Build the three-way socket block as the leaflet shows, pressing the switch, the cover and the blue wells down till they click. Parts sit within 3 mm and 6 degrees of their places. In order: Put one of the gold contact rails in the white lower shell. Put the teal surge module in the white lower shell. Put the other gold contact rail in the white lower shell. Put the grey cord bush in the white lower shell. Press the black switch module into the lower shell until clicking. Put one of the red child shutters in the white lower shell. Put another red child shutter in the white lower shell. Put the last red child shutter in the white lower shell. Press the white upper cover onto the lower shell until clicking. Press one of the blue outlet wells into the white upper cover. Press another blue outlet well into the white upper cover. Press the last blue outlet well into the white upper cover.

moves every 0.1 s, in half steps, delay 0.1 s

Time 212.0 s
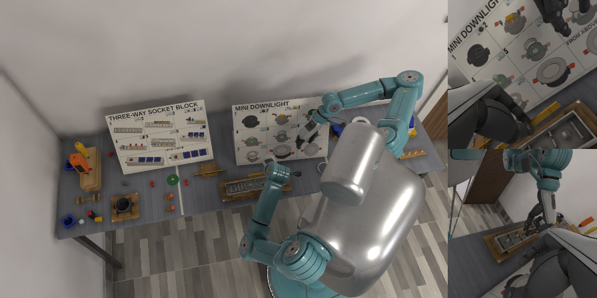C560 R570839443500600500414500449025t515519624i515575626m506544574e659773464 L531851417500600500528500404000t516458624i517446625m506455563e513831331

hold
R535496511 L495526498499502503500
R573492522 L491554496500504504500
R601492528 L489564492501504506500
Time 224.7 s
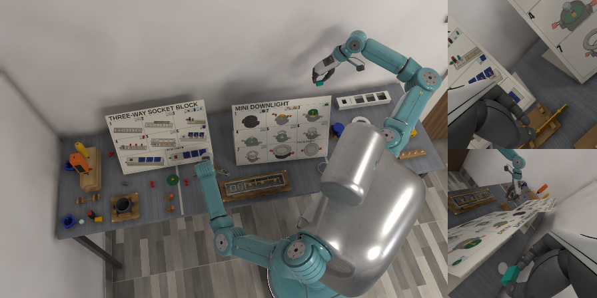C560 R585799496500599514403503478013t515526624i516564626m507545563e666765459 L468858425500600500514500401000t515464625i516442626m506456574e492814333

R466488382493488499500
R468502381491488500500
R467516384491486500500
R469540392493486499500
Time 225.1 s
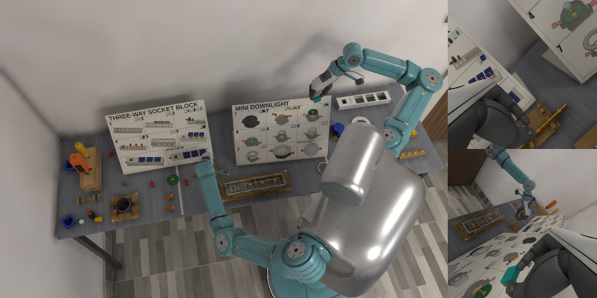C560 R578795468500600510405503468013t515526624i516564626m507545563e666764459 L468859425500600500514500401000t515464625i516442626m506456574e492814333

R473564403493486499500
R479588423491488500500
R484606445491488500500
R490616469493486499500
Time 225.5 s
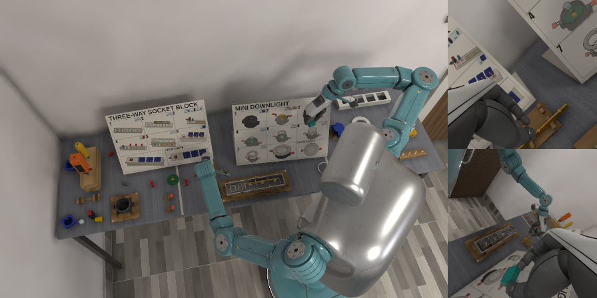C560 R572805449500600506409503459013t515526624i516564626m507545563e663766461 L468859425500600500514500401000t515464625i516442626m506456574e492814333

R496618484494486501500
R500606496496490502500
R502584499498492501500
R500546500e489506508
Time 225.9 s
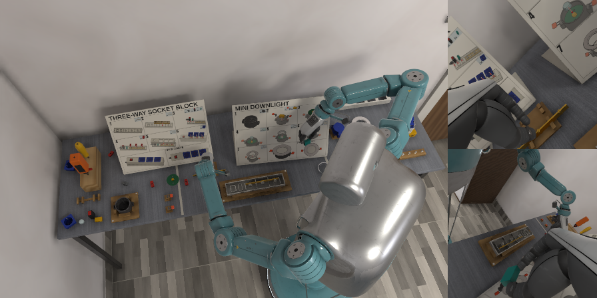C560 R570832443500600501413500450013t515526624i516564626m507545563e660771463 L468859425500600500514500401000t515464625i516442626m506456574e492814333

R500514500
R498500501500500500500
R502502499
hold
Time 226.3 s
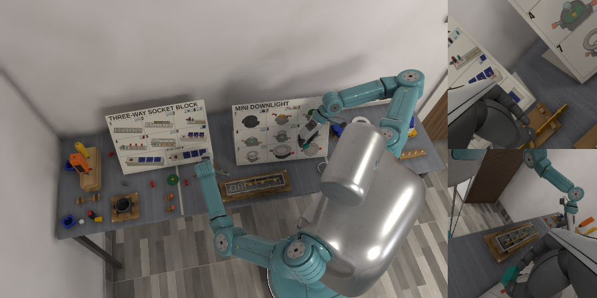C560 R570838443500600500414500448013t515526624i516564626m507545563e658772464 L468858425500600500514500401000t515464625i516442626m506456574e492814333

L501504502t500502500i500498500
R500498500 L505520509500498500500t500506500i499494500
L510538515t500505500
L510546515500496500500
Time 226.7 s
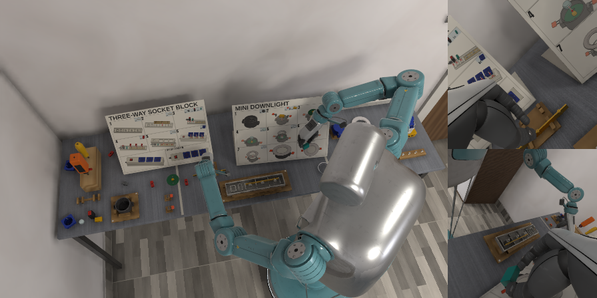C560 R570838443500600500414500448013t515526624i516564626m507545563e658772464 L468860426500600500515500401003t515466625i516440626m506456574e492814334

L506546511
L503538505
L501528502
L500516500
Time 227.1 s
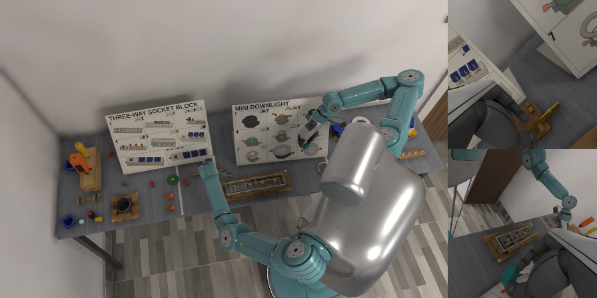C560 R570838443500600500414500448013t515526624i516564626m507545563e658772464 L470870428500600500517500401008t515469624i515437626m506456574e496816337

hold
hold
Lt500496500i500504500
Lt500494500i501506500
Lt500494500i501507500
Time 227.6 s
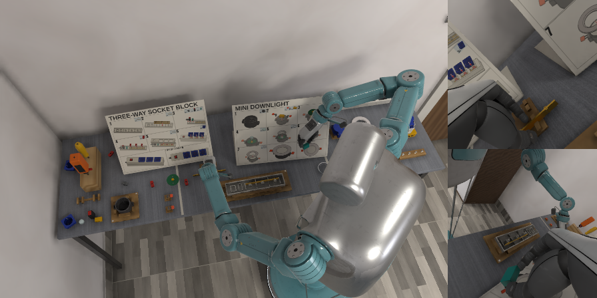C560 R570838443500600500414500448013t515526624i516564626m507545563e658772464 L470872428500600500516500401007t515469625i515437626m506456574e496816337

Lt500495500i501507500
Lt500495500i501507500
Lt500495500i501507499
Lt500495500
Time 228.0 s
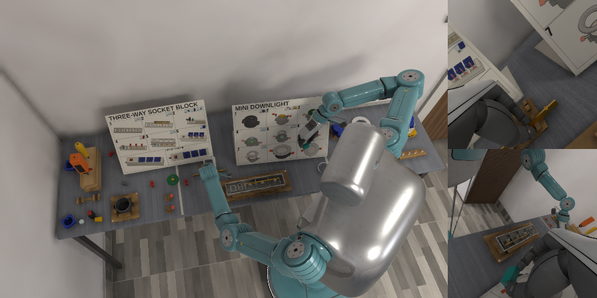C560 R571838443500600500414500448013t515526624i516564626m507545563e658772464 L470872428500600500517500401000t515462625i516445626m506456574e496816337

Lt500496498i501506498
Lt501492496i502510496m500500497
Lt501489495i502514494
Li502513495m500500497
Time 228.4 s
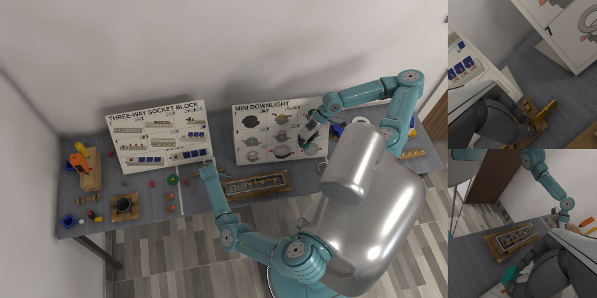C560 R570838443500600500414500448013t515526624i516564626m507545563e658772464 L470872428500600500517500401000t515460624i517447626m506456574e496816337

R500494500500498500500 L502494499m500500497
R500462500500490500500t502513497i501487496 L502464499m500500497
R497426499500480500500 L506430499500498500500m500500497
R488400495500472500500 L532410492
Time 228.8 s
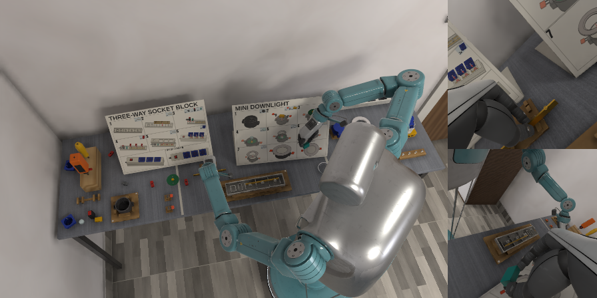C560 R570835443500600500416500446013t515526624i515564626m507545563e659771464 L470869428500600500517500401000t515460624i517448626m506456569e496816337

R478388489500468500500 L561414483499496503500m500500497
R463388481500466500500 L589436475
R446398472499466498500 L607460472498496501500m500500497e510524472
R427414462499466498500 L615480470500496500500
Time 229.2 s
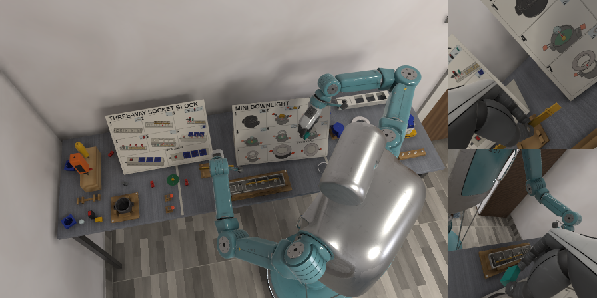C560 R566812441500600500431500428013t516526624i515564626m507545563e651770468 L482852425498600500519500402000t515460624i517448626m507456566e494818331

R412432454500468500500e363486528 L617494469500496500500m500499498
R403450450500468500500e355484514 L620504470498496501500
R397466446500466500500e351486498 L618512471
R393480444498466501500e352490482 L611530470498498501500
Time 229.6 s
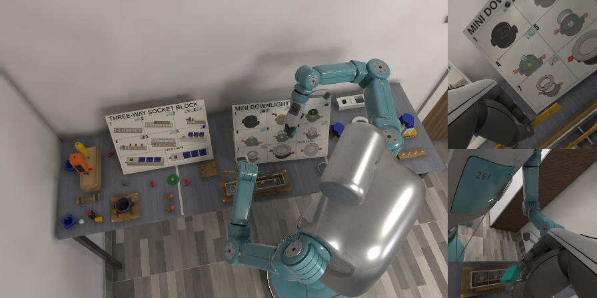C560 R550797433500600500448500415013t516526624i515564626m507545563e622767475 L504849418498600500522501402000t515460624i517448626m507456564e500825327

R390490443499468503500e358492467 L601546473498496501500
R392500442501468502500e364496453 L572562482501496502500
R395514443501466502500e369500438 L542564489500498500500
R399538447501466502500e386510432 L517542493
